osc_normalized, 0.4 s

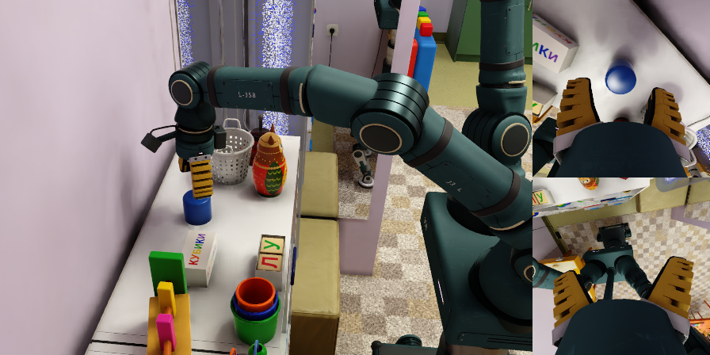R 369 -137 417, 0 0 -100, 0 -100 0, 87. L 680 60 91, 6 3 -100, 47 -88 0, 69. Camera 466 868 679, 8 -81 -58, -99 -10 1

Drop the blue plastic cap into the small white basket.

[0.000, 0.000, 0.000, 0.000, 0.000, 0.000, -1.00, 0.000, 0.001, -0.057, 0.000, 0.000, 0.000, -0.55]
